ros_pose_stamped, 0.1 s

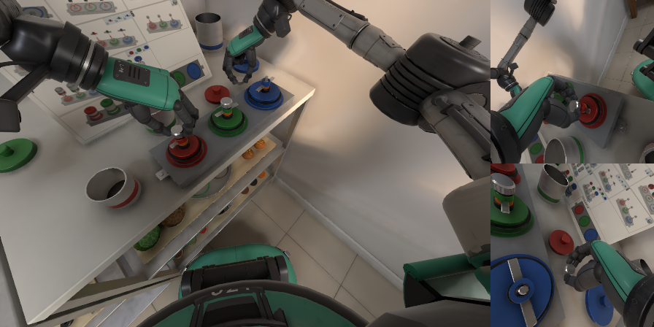R 668 -74 34, 0 0 -100, 13 99 0, 21, tips 15 29 124, 24 65 125, 7 65 125, -10 40 64, -21 39 57. L 418 86 96, 13 -3 -99, -4 100 -4, 20, tips 15 -30 124, 23 -65 125, 6 -64 125, -10 -43 56, -22 -41 51. Base. Camera 182 -12 352, 49 -10 -87, -14 -99 4
right_pose: {position: {x: 0.6684, y: -0.0742, z: 0.0340}, orientation: {x: 0.065, y: 0.998, z: 0.001, w: 0.002}}
right_gripper: {position: 0.0206}
right_thumb: {thumb_x: 0.0148, thumb_y: 0.0294, thumb_z: 0.1241}
right_index: {index_x: 0.0235, index_y: 0.0645, index_z: 0.1253}
right_middle: {middle_x: 0.0065, middle_y: 0.0654, middle_z: 0.1249}
right_ring: {ring_x: -0.0095, ring_y: 0.0401, ring_z: 0.0636}
right_little: {little_x: -0.0209, little_y: 0.0391, little_z: 0.0569}
left_pose: {position: {x: 0.4182, y: 0.0864, z: 0.0960}, orientation: {x: -0.019, y: 0.998, z: -0.017, w: 0.065}}
left_gripper: {position: 0.0197}
left_thumb: {thumb_x: 0.0155, thumb_y: -0.0300, thumb_z: 0.1239}
left_index: {index_x: 0.0233, index_y: -0.0651, index_z: 0.1249}
left_middle: {middle_x: 0.0061, middle_y: -0.0644, middle_z: 0.1249}
left_ring: {ring_x: -0.0100, ring_y: -0.0430, ring_z: 0.0559}
left_little: {little_x: -0.0218, little_y: -0.0414, little_z: 0.0506}
base: {forward: 0.0000, left: 0.0000, turn_left: 0.000}

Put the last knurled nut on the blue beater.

right_pose: {position: {x: 0.6587, y: -0.0805, z: 0.0741}, orientation: {x: -0.024, y: 1.000, z: 0.000, w: 0.001}}
right_gripper: {position: 0.0054}
right_thumb: {thumb_x: 0.0158, thumb_y: 0.0410, thumb_z: 0.1211}
right_index: {index_x: 0.0226, index_y: 0.0592, index_z: 0.1238}
right_middle: {middle_x: 0.0064, middle_y: 0.0613, middle_z: 0.1233}
right_ring: {ring_x: -0.0096, ring_y: 0.0401, ring_z: 0.0615}
right_little: {little_x: -0.0198, little_y: 0.0391, little_z: 0.0554}
left_pose: {position: {x: 0.4183, y: 0.0866, z: 0.0958}, orientation: {x: -0.019, y: 0.998, z: -0.017, w: 0.065}}
left_gripper: {position: 0.0049}
left_thumb: {thumb_x: 0.0168, thumb_y: -0.0406, thumb_z: 0.1212}
left_index: {index_x: 0.0228, index_y: -0.0602, index_z: 0.1237}
left_middle: {middle_x: 0.0066, middle_y: -0.0586, middle_z: 0.1229}
left_ring: {ring_x: -0.0102, ring_y: -0.0432, ring_z: 0.0558}
left_little: {little_x: -0.0211, little_y: -0.0406, little_z: 0.0511}
base: {forward: 0.0001, left: 0.0000, turn_left: 0.000}
